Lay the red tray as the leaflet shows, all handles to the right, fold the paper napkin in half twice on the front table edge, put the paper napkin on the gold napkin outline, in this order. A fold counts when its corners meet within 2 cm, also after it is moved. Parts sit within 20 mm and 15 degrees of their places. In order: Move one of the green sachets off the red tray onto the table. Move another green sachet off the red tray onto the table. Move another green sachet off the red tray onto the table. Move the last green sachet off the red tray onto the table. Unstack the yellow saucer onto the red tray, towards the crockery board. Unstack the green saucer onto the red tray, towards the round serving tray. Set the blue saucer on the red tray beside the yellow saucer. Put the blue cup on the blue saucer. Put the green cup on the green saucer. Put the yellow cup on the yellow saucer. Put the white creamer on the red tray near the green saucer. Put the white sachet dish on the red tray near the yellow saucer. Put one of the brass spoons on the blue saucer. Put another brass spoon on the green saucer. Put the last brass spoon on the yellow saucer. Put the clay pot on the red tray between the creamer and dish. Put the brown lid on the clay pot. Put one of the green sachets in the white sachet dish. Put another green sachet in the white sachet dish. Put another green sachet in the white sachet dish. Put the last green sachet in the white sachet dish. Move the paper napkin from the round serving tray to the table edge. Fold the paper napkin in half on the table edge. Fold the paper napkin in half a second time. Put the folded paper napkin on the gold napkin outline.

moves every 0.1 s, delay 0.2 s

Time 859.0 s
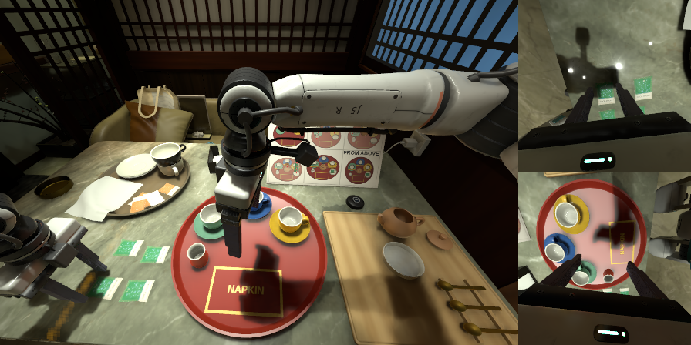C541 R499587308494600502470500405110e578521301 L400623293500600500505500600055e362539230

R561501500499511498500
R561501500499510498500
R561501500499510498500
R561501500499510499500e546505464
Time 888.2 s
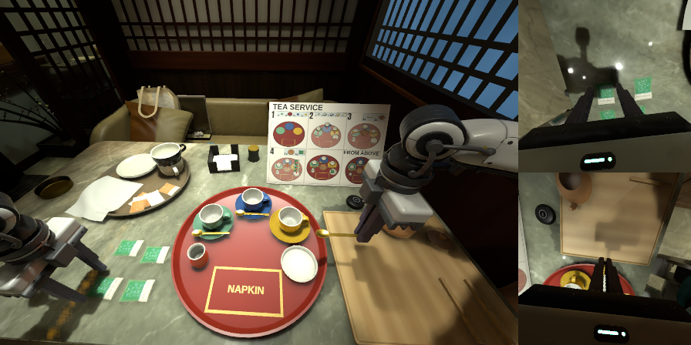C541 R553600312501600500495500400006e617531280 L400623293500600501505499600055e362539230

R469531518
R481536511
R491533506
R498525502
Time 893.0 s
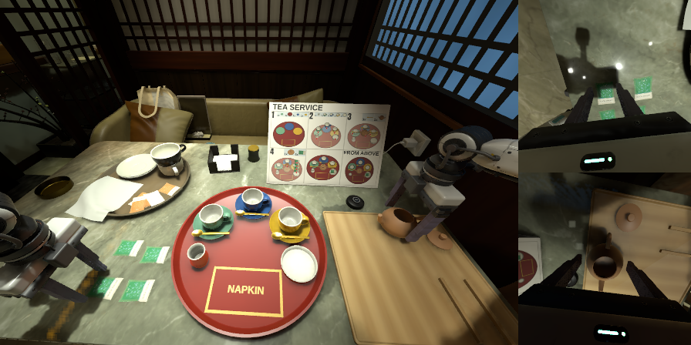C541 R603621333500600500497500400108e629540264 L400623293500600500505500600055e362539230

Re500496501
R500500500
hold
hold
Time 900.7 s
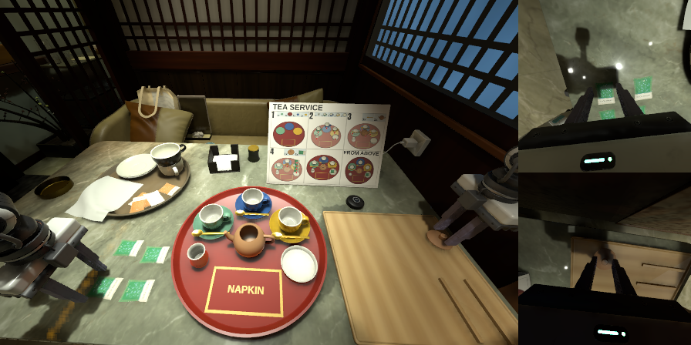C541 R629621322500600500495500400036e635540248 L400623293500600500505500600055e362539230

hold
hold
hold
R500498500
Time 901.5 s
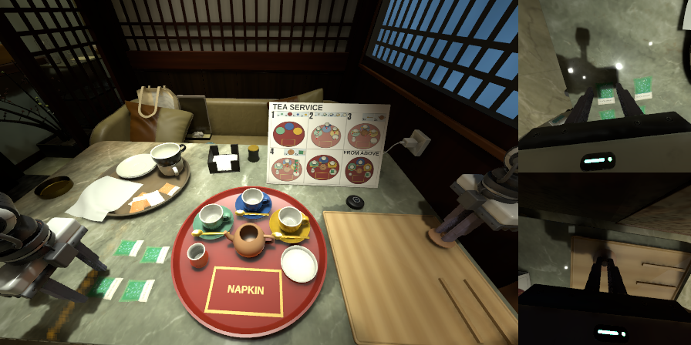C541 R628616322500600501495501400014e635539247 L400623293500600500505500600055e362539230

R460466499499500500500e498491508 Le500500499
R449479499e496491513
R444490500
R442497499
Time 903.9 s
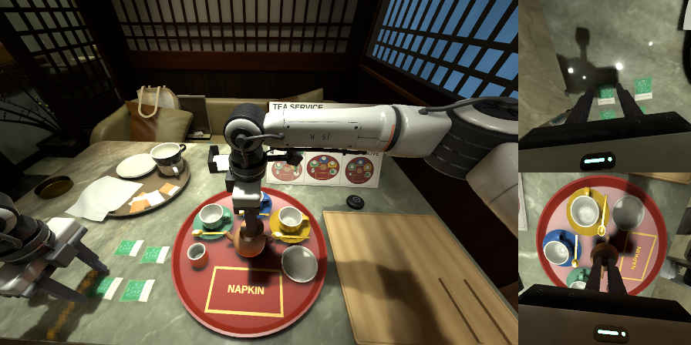C541 R494604319501600500495500400014e567532304 L400623293500600500505500600055e362539230

hold
hold
R501504500 L506500500500500500508
R501509500 L511500499
R500510500 L512500499
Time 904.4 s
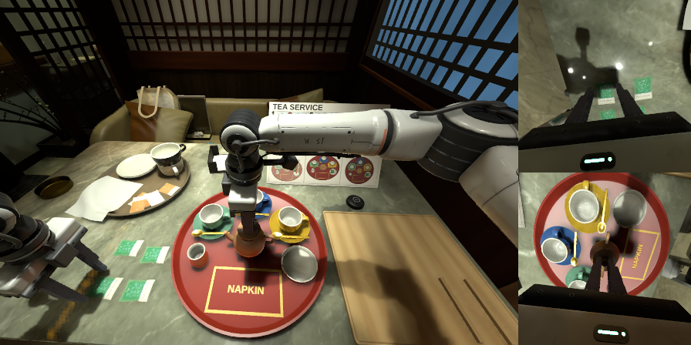C541 R493605319500600500495500400014e566533305 L401623293500600500505500600055e362539230

R500507500500500500516 L509500500
R500504500
L502501500
hold
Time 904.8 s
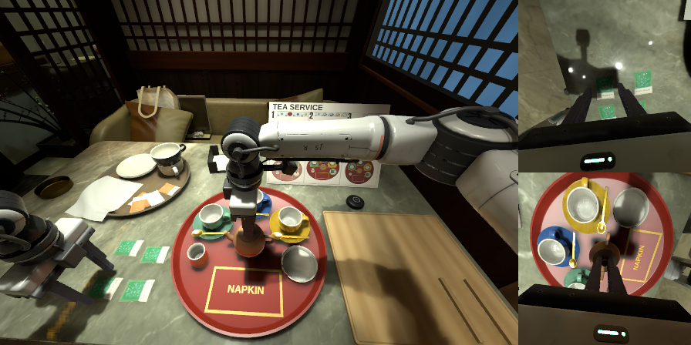C541 R493609319500600500495500400014e566534305 L405623292500600501505499600063e362539233

hold
hold
R501497500
R505485499
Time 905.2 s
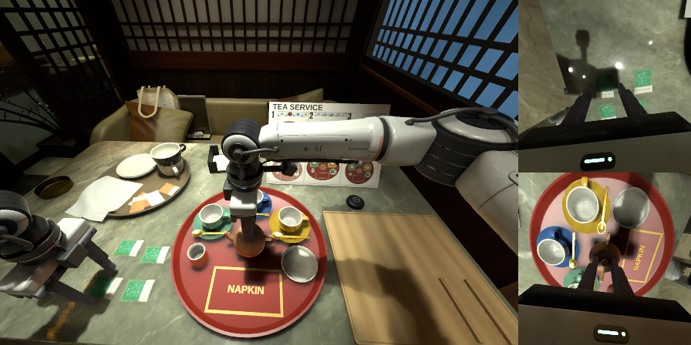C541 R493609319500600500495500400030e566534305 L405623292500600500505500600063e362539233

R512474497
R531475493
R549482490
R558490487
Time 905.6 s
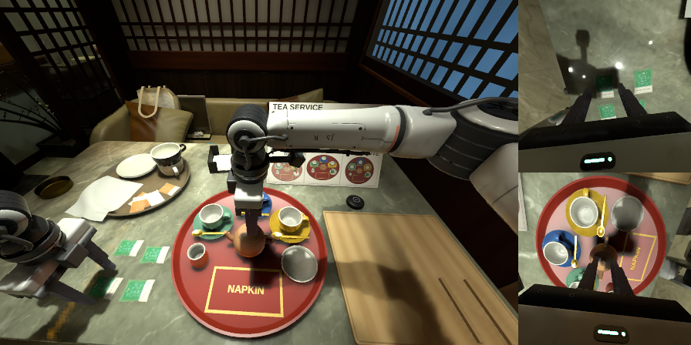C541 R500600318500600500495500400030e574530303 L406623292500600500505500600063e363539233

R561496486
R561500486
R561501486
R561500486e551501462
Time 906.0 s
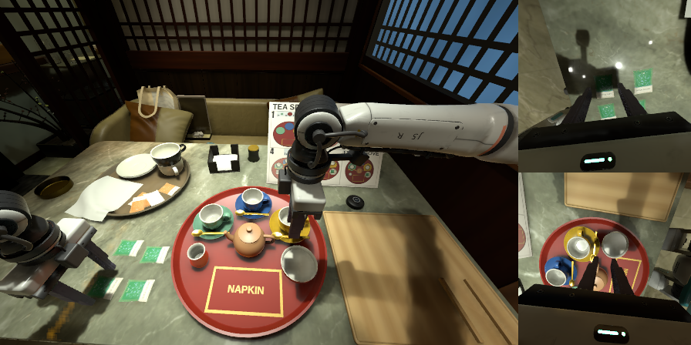C541 R526597312500600501495501400030e599529294 L405623292500600500505500600063e362539233

R562500486e549502456
R562501487e544505452
R561501487e540508448
R561500486e534509445
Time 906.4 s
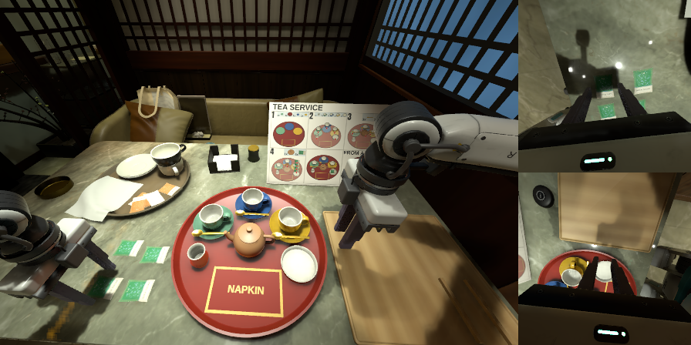C541 R553597306499600501495501400030e622531274 L405623292500600500505499600063e362539233

R559500486e528507444
R553500488
R545500490
R534501493
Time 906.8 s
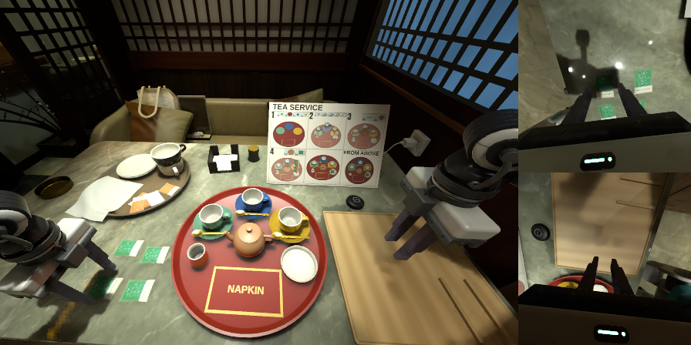C541 R578597301499600500495500400030e634535250 L405623292500600501505499600063e362539233

R524501495
R512500498
hold
R500500500
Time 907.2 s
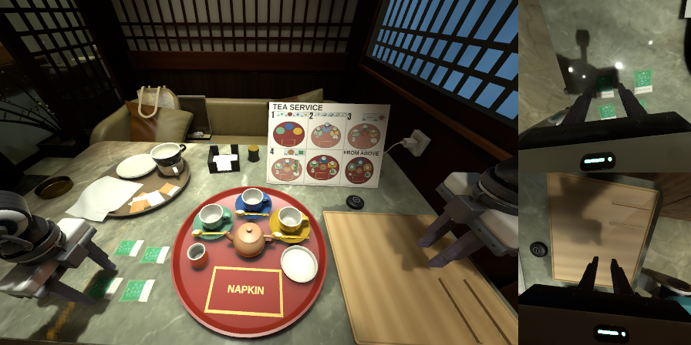C541 R590598298500600500495500400030e637537240 L405623292500600500505500600063e362539233

hold
L500501500
L500506500500502500500
L500512500499504500500
L500512500500503500500
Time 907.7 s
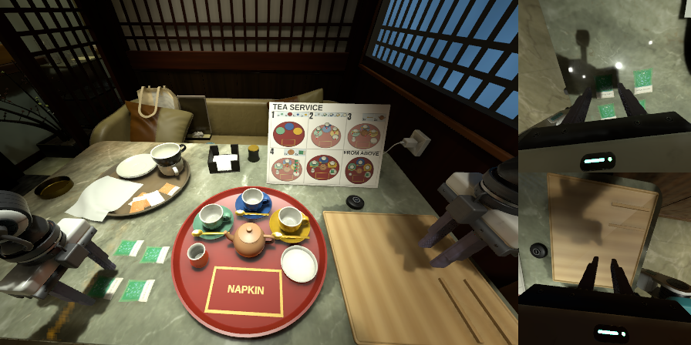C541 R590598298500600500495500400030e637537240 L405624292500600501505499600063e362539233

L500509500
L500505499
L500502500500500500477
hold
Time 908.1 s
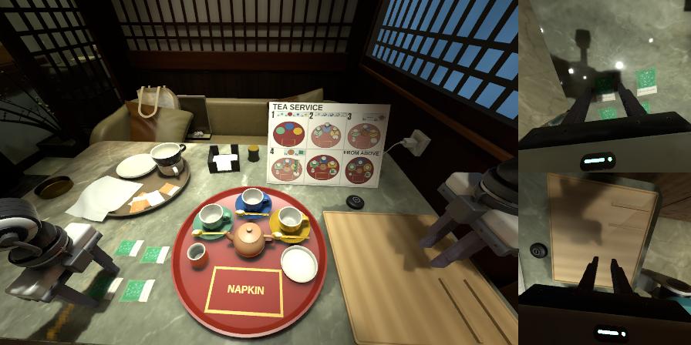C541 R590598298500600500495500400030e637537240 L406628292500600500509500600063e362539234

hold
hold
hold
L500501501500500500497
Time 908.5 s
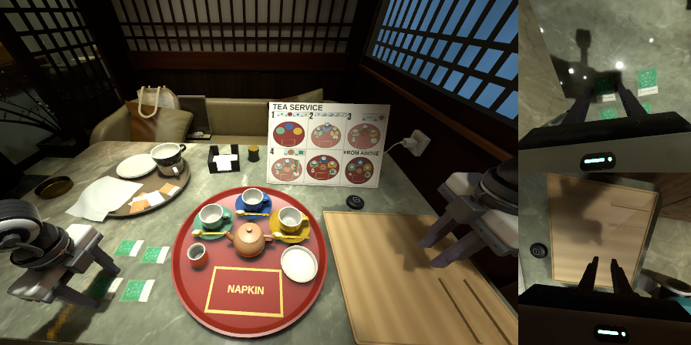C541 R590598298500600500495500400030e637537240 L406629292500600500509500600044e362539234

hold
hold
L500498501
L500485501
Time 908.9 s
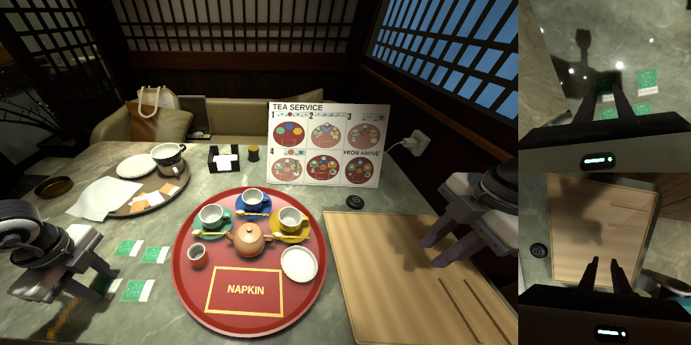C541 R590598298500600500495500400030e637537240 L406629292500600500509500600038e362539235

L503470501
L514458501500500500503
L527454502
L541463504e507484533
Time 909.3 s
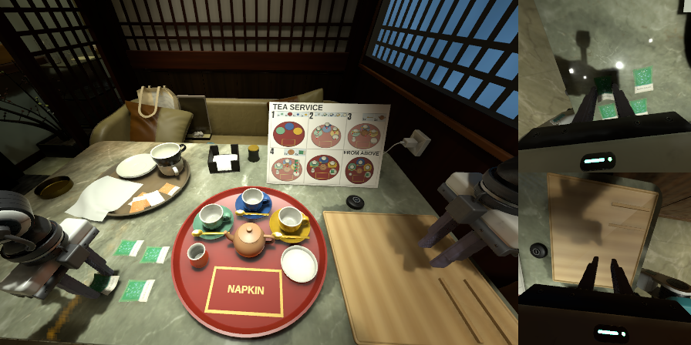C541 R590598298500600500495500400030e637537240 L407619293500600500509500600037e362538234

L552476505e512479548
L558488506500499500497e519479556
L561496506
L561499507499499499509
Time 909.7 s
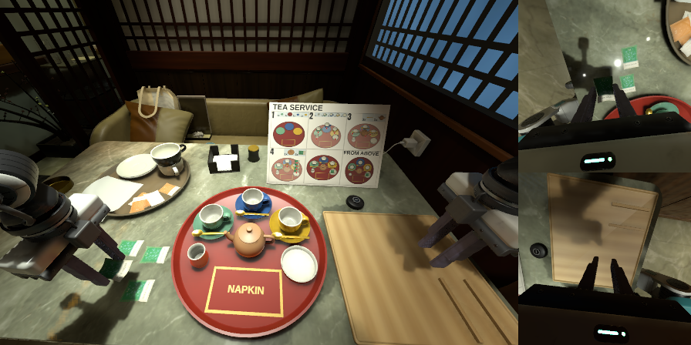C541 R590598298500600500495500400030e637537240 L426605295500600500509500600040e368530253

L561500507
L561501506500499499500e546488552
L561501507
L561500507
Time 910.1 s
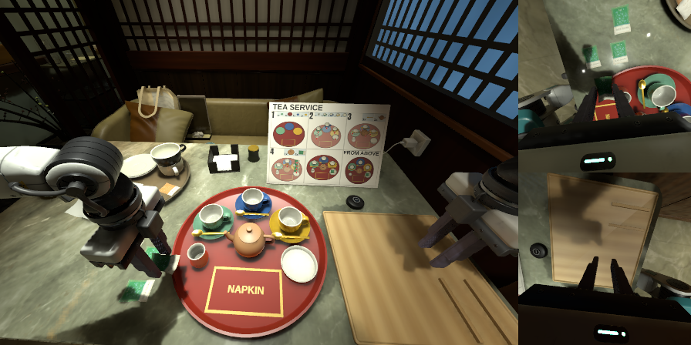C541 R590598298500600500495500400030e637536240 L453605297499600499507501600037e385524279

L562500507
L561501507
L561500507501499499500
L561501507e559501518
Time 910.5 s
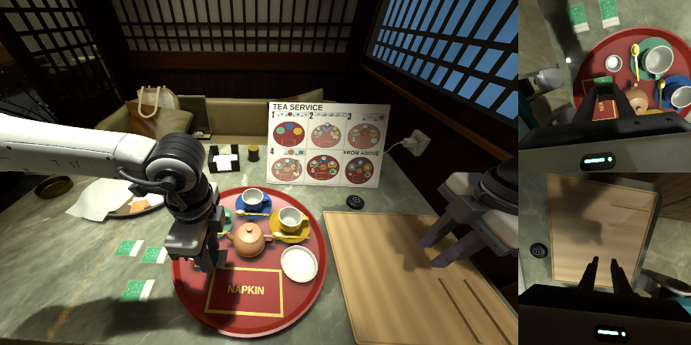C541 R590597298500600500495500400030e637536240 L480605300499600500507500600039e410523295

L561502508e558500512
L560506508500499499500
L558513507
L547523506
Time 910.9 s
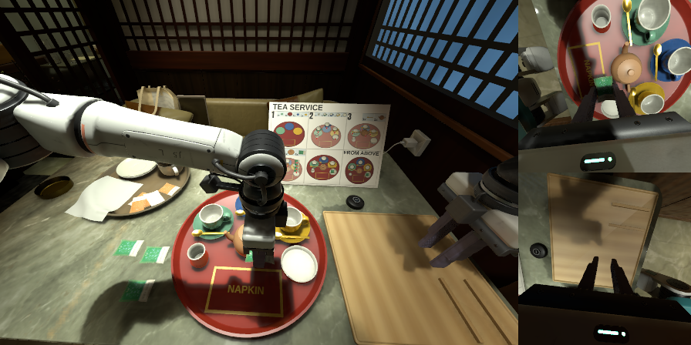C541 R590597298500600500495500400030e637536240 L506605303499600500506500600039e437524301

L533531506
L518531504501500498500
L507526503
L501515502
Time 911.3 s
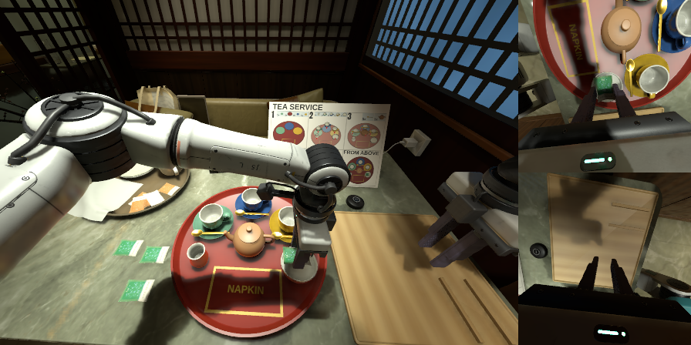C541 R590597298500600500495500400030e637536240 L525616305499600499505501600039e453532301

L500505501
hold
hold
L499506501
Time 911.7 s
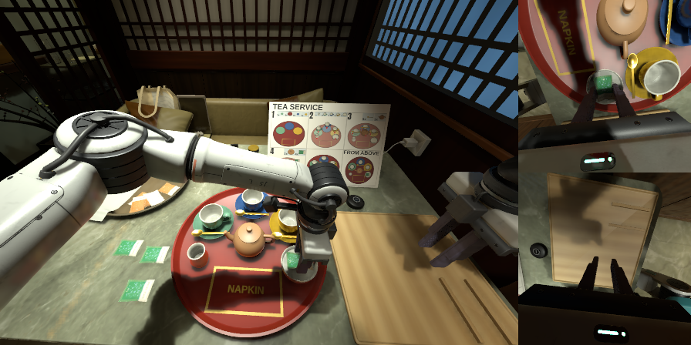C541 R590597298500600500495500400030e637536240 L526621305500600500505500600039e453534301

L500512501
L500512500
L500508500500500500516
L500505500
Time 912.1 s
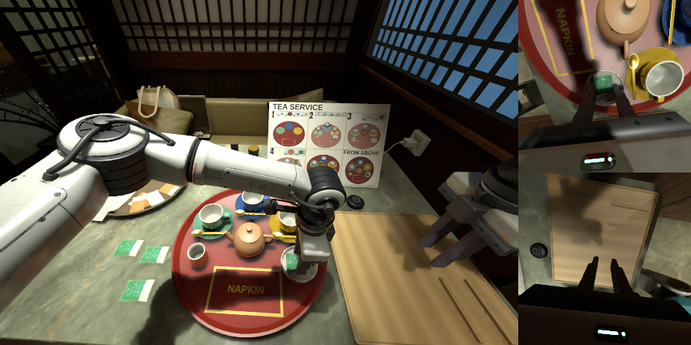C541 R590597298500600500495500400030e637536240 L526624305500600500505500600039e453536301

L500502500
hold
L500497500
L499485500
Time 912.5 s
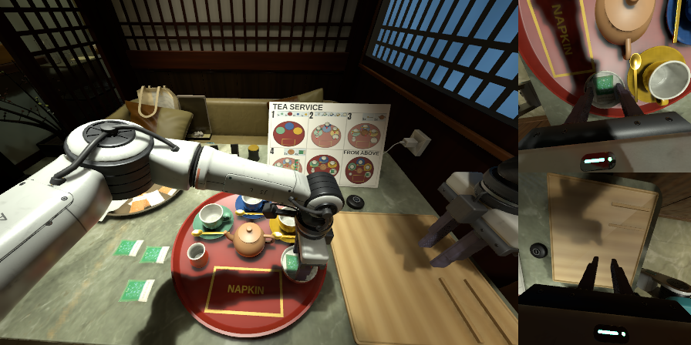C541 R590597298500600500495500400030e637536240 L526626305500600500505500600055e453537301

L495472499
L484462498
L472459496500500500508
L458467494
